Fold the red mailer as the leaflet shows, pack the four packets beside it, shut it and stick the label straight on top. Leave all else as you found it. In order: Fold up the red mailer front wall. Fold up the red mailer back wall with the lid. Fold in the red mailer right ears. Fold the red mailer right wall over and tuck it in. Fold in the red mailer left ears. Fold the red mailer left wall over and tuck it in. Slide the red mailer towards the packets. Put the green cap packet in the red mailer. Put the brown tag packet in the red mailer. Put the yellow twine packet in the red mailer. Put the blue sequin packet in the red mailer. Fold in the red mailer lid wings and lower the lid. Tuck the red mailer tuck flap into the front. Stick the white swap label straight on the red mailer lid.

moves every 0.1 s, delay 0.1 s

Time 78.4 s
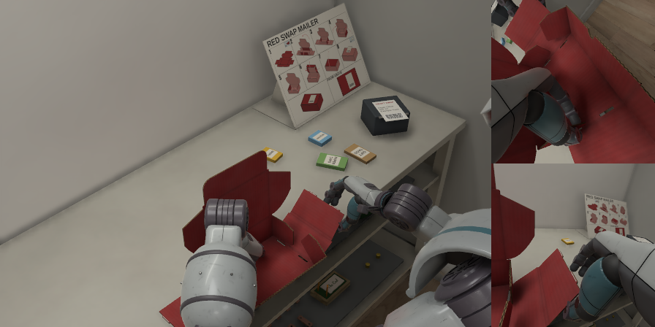C537 R551767552453586519486472595061t518516653i529598654m506598654e676780475 L486780509459591498435469431065t518466655i529449645m506314630e484741386

R468504480499472497500e513487551
R474502475503467496500e524481558
R491499469506473500500
R507498463506485504500
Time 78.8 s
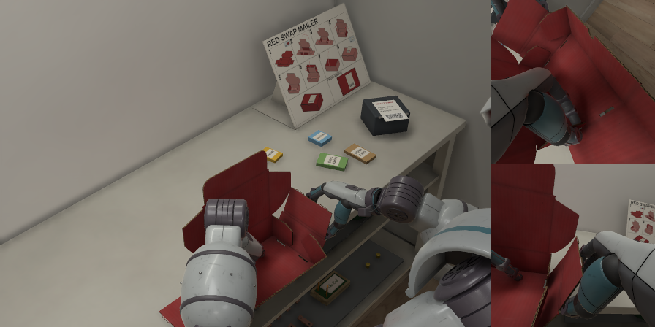C537 R540767543453588502451472582057t523520654i529598654m506598654e680775494 L486780509459591498435469431065t518466655i529449645m506314630e484741386

R514499457505498505500t501499500
R512498456506507505500t498498499i502498500e512511436
R502499463506516503500e492515434
R493499472506522502500t498498500i503496501e475515446
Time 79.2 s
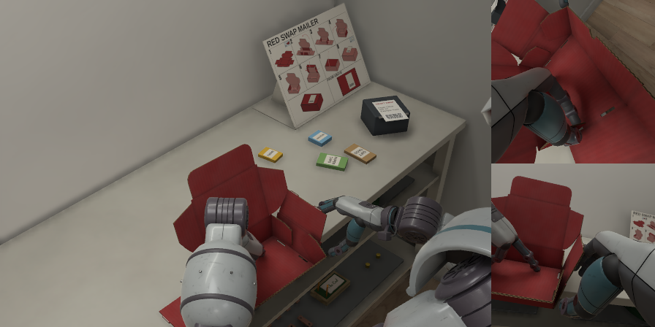C537 R545767528448585508453463581060t523519653i528601654m506598654e690775483 L486780509459591497434469431065t518467655i529449645m507314630e484741386

R485498486505522501500t499499500e463514461
R482499498506517500500i503495500e464511481
R481498507506507499500e474506504
R482499510506498498500e486502520
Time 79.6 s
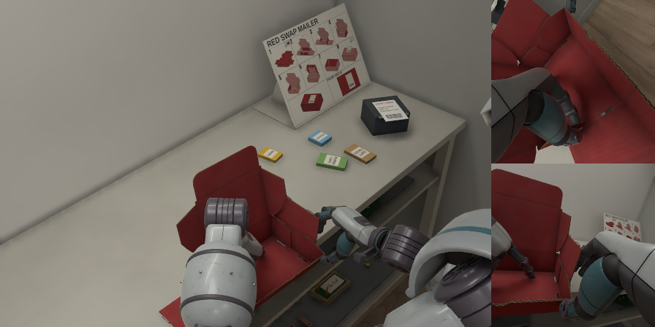C537 R540766525452583528477457587059t521517653i529596655m506598654e678780466 L486780509459591497435468431065t518467655i529449645m506314630e484741387

R482500511505492495500e491499531
R481502511503490493500i502502500e490498538
R482503508502488489500t501502500
R484505503501486486500i503503501
